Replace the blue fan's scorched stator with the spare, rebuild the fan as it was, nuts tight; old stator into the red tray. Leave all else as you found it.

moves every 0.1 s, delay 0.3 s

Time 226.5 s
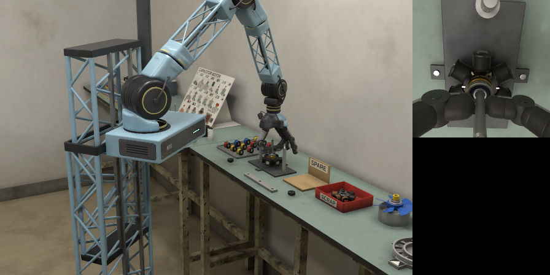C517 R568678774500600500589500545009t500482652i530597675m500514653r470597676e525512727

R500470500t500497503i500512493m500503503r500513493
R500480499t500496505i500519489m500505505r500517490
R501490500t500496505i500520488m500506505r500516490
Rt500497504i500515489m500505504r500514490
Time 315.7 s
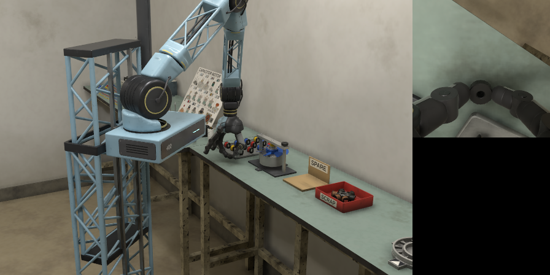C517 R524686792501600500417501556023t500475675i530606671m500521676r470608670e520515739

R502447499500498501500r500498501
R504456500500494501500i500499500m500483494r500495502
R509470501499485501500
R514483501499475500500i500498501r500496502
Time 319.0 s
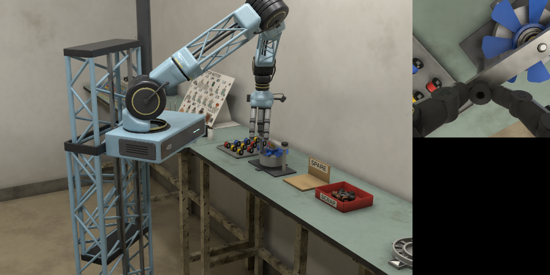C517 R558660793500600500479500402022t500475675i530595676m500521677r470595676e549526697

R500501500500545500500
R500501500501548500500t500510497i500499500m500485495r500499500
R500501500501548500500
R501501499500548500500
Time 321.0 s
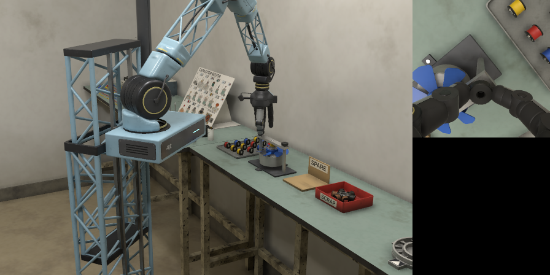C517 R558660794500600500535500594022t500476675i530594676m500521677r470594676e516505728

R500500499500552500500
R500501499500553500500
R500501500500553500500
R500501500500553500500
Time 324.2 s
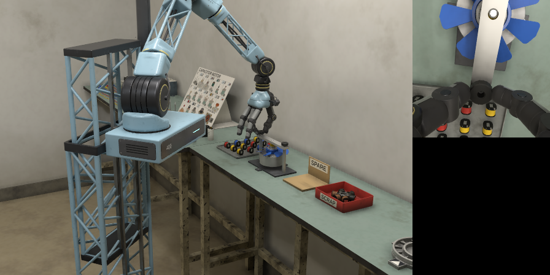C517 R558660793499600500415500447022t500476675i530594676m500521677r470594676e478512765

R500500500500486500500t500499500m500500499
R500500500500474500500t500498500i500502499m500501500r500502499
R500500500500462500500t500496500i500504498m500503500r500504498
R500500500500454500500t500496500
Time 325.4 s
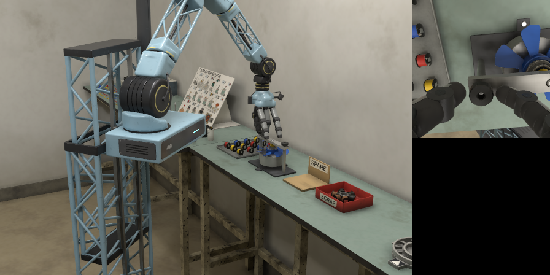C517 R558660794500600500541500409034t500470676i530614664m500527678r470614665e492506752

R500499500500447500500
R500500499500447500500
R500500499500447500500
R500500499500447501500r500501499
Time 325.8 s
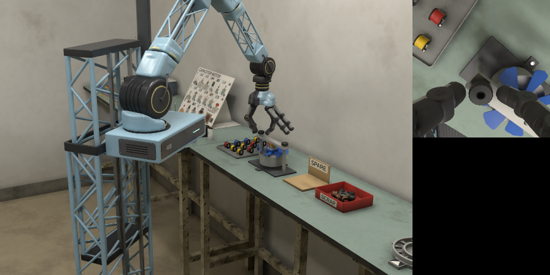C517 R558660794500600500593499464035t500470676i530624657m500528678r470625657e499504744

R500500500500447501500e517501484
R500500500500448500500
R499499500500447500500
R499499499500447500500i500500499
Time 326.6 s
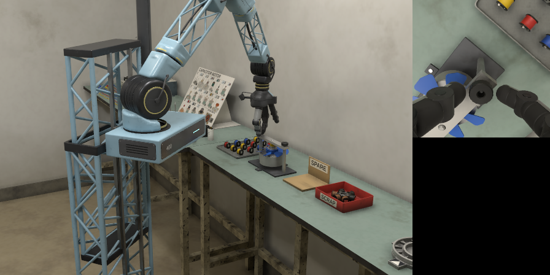C517 R558660793500600500535500594035t500470676i530624658m500528678r470623658e515505729

R500500499500449500500
R500500500500449500500
R500500500500450500500
R500500500500451500500
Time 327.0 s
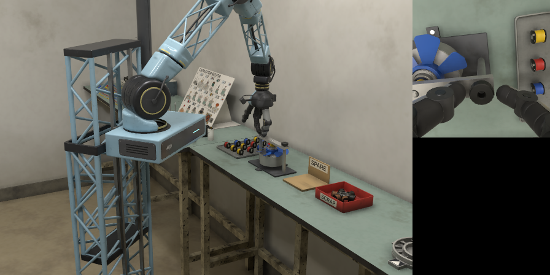C517 R558660793500600500461500592035t500470676i530625656m500528678r470623658e523507722

R500500499500451500500
R500500499500451500500
R500500500500451499500
R500500500500452499500
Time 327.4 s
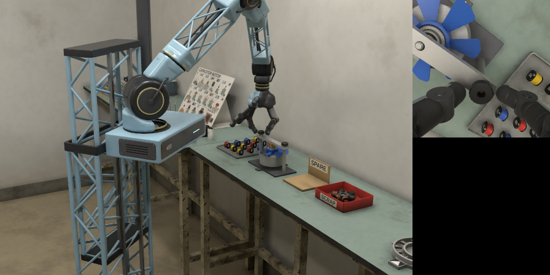C517 R558660793500600500409500541035t500470676i530625657m500528678r470623658e531511714

R500500499500453500500
R500500499500454500500
R500500500500454500500
R499500500500453500500
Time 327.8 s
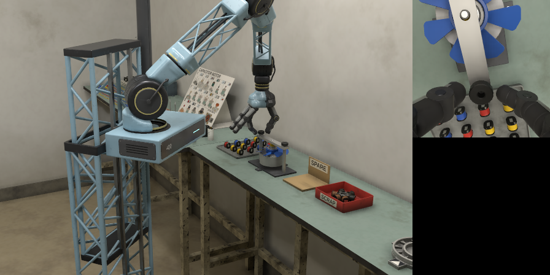C517 R558660793500600500405500470035t500470676i530625657m500528678r470623658e538516707

R500500500500456500500
R500500499500463500500
R499500500500474500500
R500500500500487499500
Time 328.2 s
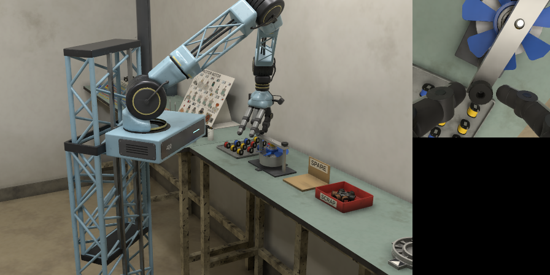C517 R558660793500600500446500416035t500470676i530625657m500528678r470623658e546523700

hold
hold
hold
R500500499500502500500t500503500m500496500
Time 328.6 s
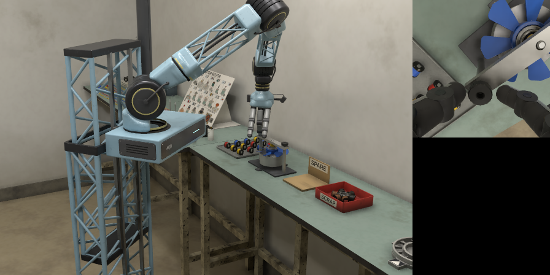C517 R558660793500600500475500403035t500470676i530625657m500528678r470623658e549527697

R499500500t500505500m500494500
R499500500500502500500
R500500500500503500500t500504500m500494500
R500499500500503500500t500499500m500494500
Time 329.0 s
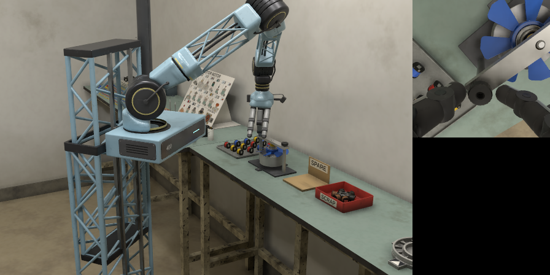C517 R558660793500600500473500404032t500471676i530625657m500526678r470623658e549526697

R500499500500502500500t500502499i500499501m500495498r500501499
R500500500500502500500t500507498i500494505m500489496r500498501
R500500500500504500500t500512496i500493506m500483493r500494505
R500500500500514500500i500493506m500483493r500492507
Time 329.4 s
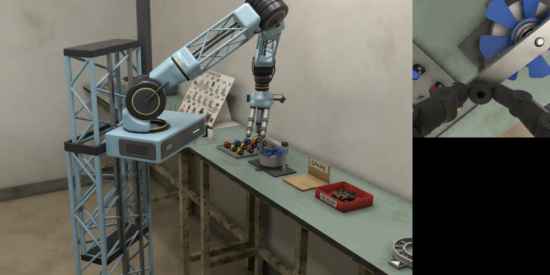C517 R558660793500600500470500405026t500473676i530625657m500522679r470623658e549526698

R500499500500526501500t500512496i500492506m500482493r500493505
R500499500500537501500i500492506r500494504
R500499500500543500500i500492506r500495503
R500499500500546500500i500492505r500493504
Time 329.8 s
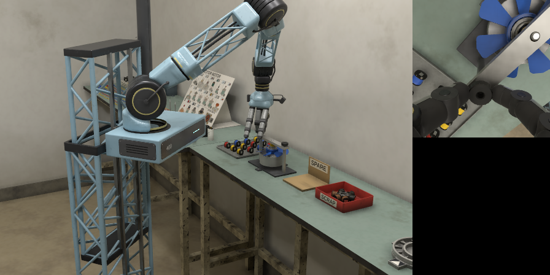C517 R558661793500600500456500410023t500475675i530618663m500521678r470615666e548525699

R500499500500547500500i500492505r500493504
R500499499500548500500i500492505r500492504
R500499500500548500500t500511497i500492505r500493504
R500499500500549500500r500494503
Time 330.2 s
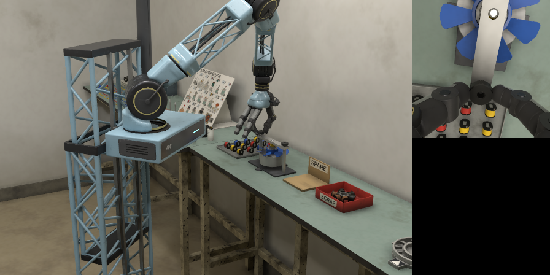C517 R558661793499600500411500454022t500475675i530608670m500521678r470607670e542519704

R500500499500549500500i500497501r500494503
R500499499500549500500
R500499499500549500500i500499500r500497501
R500500500500550500500i500497501
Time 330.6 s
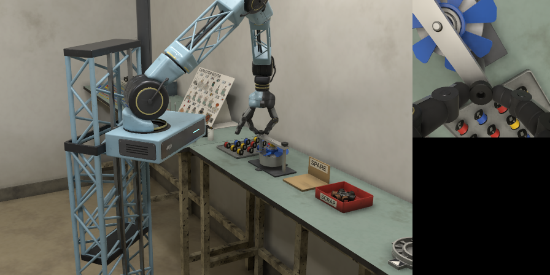C517 R558660793500600500403500524022t500476675i530600675m500521678r470599675e535513711

R500500500500551500500i500496502r500499500
R500499499500551500500
R500500499500551500500
R500500500500552500500
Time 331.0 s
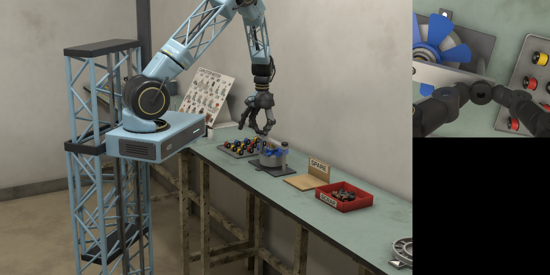C517 R558661793500600500444500583022t500476676i530598675m500521678r470595676e527509718

R500499500500552500500
R500500500500551500500
R500500499500552500500
R500500500500553500500
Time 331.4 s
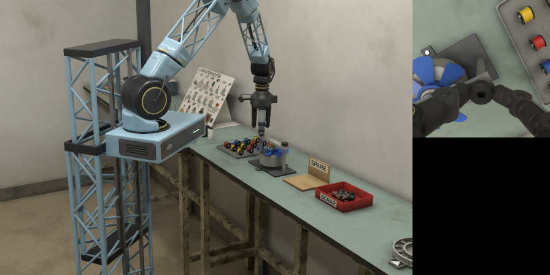C517 R558661793500600500518500598022t500476676i530595676m500521678r470595676e519506725

R500500500500554500500
R500500500500554500500
R500500500500554500500
R500500500500553500500
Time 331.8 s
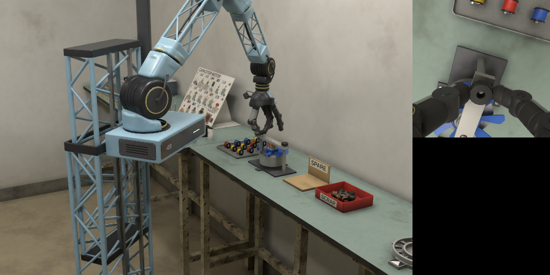C517 R558661794500600500582500558022t500476676i530595676m500521678r470595676e511504733

R500500500500553500500
R500500500500554500500
R500500500500553499500
R500500500500552499500
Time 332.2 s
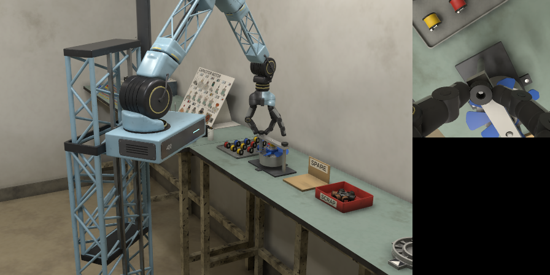C517 R558661794499600500598501482022t500476676i530595676m500521678r470595676e504504740

R500500500500551500500
R500500500500551500500
R500500500500551500500e479506520
R500500500500551500500
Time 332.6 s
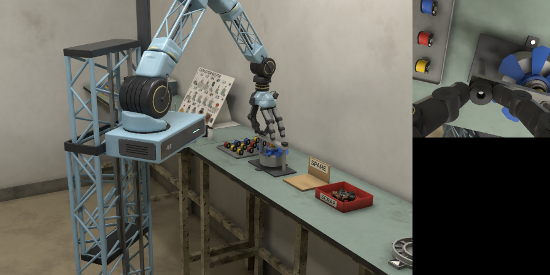C517 R558661794500600500556500417022t500476676i530595676m500521678r470595676e496505748

R500500500500551500500
R500500500500552500500
R500500500500552500500
R501500500500548500500
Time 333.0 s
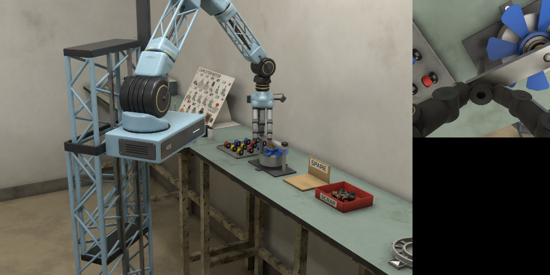C517 R558661794499600500484500401022t500476676i530595676m500522678r470595676e488507755

R501500500500539500500
R501500500499528500500
R501500500499514500500
R500500499500504500500
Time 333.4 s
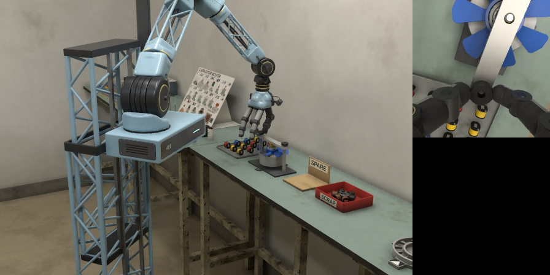C517 R558661794500600501422500437022t500476676i530595676m500522678r470595676e481511763

hold
hold
R500500500500498500500t500506498m500488496
Rt500501500m500498500
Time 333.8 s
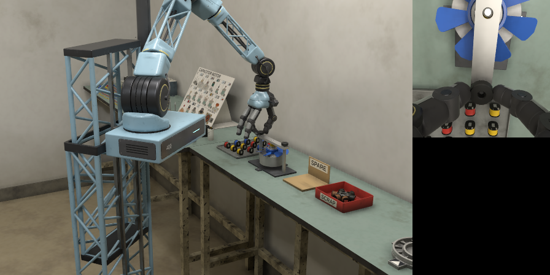C517 R558661794500600500412500453022t500476676i530595676m500522678r470595676e478513766

R501500499500497500500t500499500m500501500
R500500499500495499500
R500500500500486499500t500499500
R500500500500475500500t500499500m500500499
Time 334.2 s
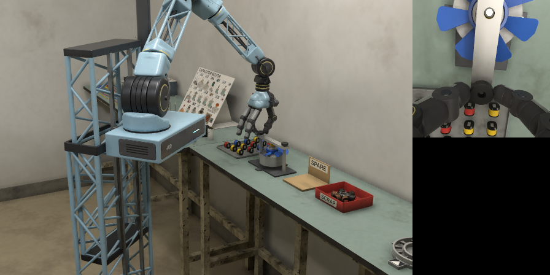C517 R558661794500600500413500451024t500476676i530595676m500523679r470595676e478513765

R500500500500463500500t500496500m500504500
R500500500500454500500t500494500i500513493m500505500r500514493
R499499500500450500500t500496500i500517491r500520489
R500499500500449500500i500517490m500502500r500520488
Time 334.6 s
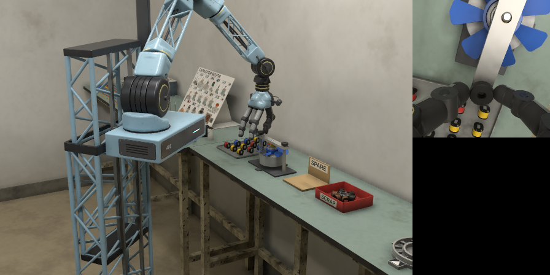C517 R558661794500600500429500430027t500474676i530595676m500524678r470595676e480511763

R500499499500448500500i500515490r500516489
R500500500500448500500i500511492r500511491
R500500500500449500500i500510491m500499500r500508494e516495485
R499499500500449500500r500504496
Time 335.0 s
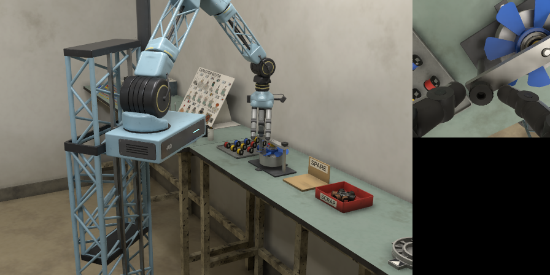C517 R558661794500600500495500400036t500470676i530612667m500529678r470614665e488507756

R499499500500448500500i500505496
R500499499500448500500
R500500499500449500500i500505496r500501499
R499500500500448500500i500504496
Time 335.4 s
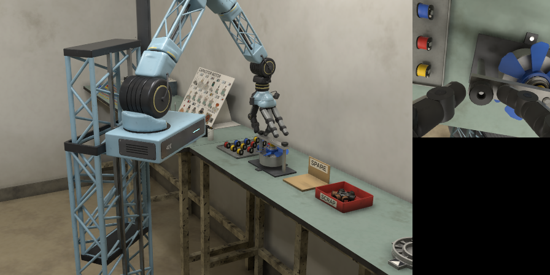C517 R558661794500600500566500425035t500470676i530619662m500528678r470623658e495505749

R500499500500447500500
R500499499500447500500i500501499
R500500499500448500500
R499500500500448500500
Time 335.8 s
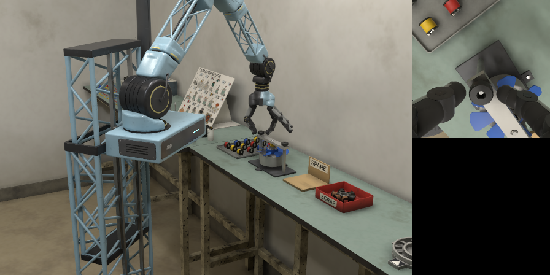C517 R558661794500600500600500493035t500470676i530624658m500528678r470624657e502504741

R500500500500448500500
R500499499499449500500
R500499499499449500500
R500500500500449500500
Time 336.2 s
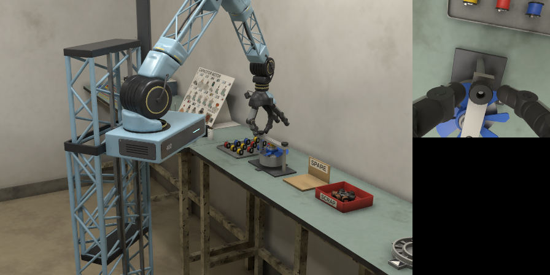C517 R558661794501600500576500565035t500470676i530625657m500528678r470624657e510504734

R500500499500449501500
R500500499500449500500
R500500500500449500500
R499500500500449500500
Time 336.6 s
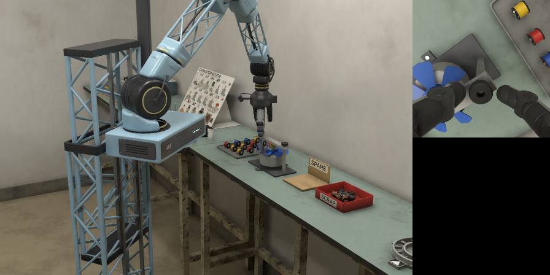C517 R558660793501600500509500600035t500470676i530625657m500528678r470624657e518505726

R500500499500450500500e517508485
R500500499500451500500
R500499500500451500500
R500500500500451500500
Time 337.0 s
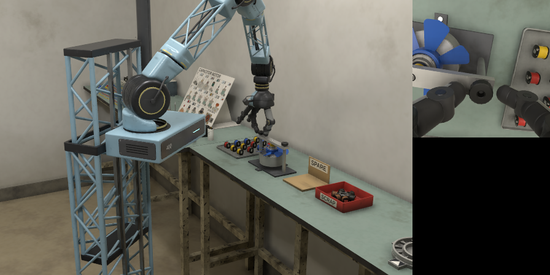C517 R558660793500600500438500578035t500470676i530625657m500528678r470624657e526508718

R500500500500451500500
R500500500500450500500
R500500500500451500500
R500500499500452500500
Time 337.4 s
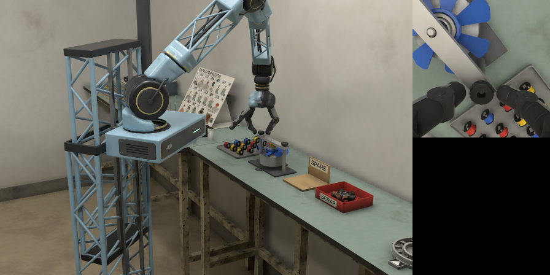C517 R558660793500600500401500517035t500470676i530624657m500528678r470624657e534512711

R500500500500453499500
R499500500500454499500
R499500500500455500500
R500500500500459500500
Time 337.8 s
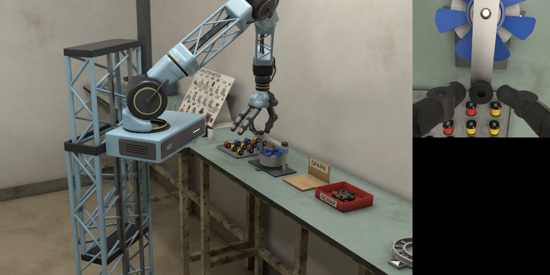C517 R558660793500600500415500447035t500470676i530624657m500528678r470624657e541518704

R501500499500465500500
R499500500500478500500
R499500500500491500500
hold
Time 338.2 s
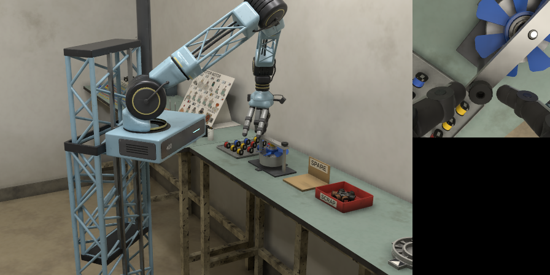C517 R558660793500600500463500407035t500470676i530624657m500528678r470624657e548525699

hold
R500500500500502500500t500501500m500499500
R500500500500503500500t500505500m500495500
Rm500494500
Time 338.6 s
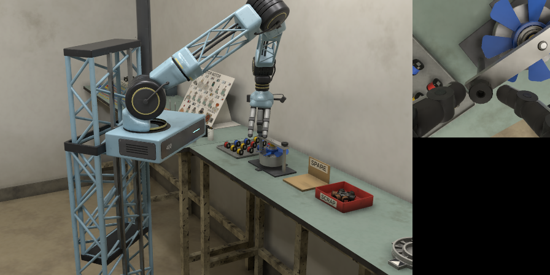C517 R558660793500600500477500403035t500470676i530624657m500528678r470624657e549527697

R500499499500502500500t500505500m500494500
R500499499500503500500t500505500m500494500
R500500500500503500500t500501500m500494500
R500500500500502500500t500503499m500496499
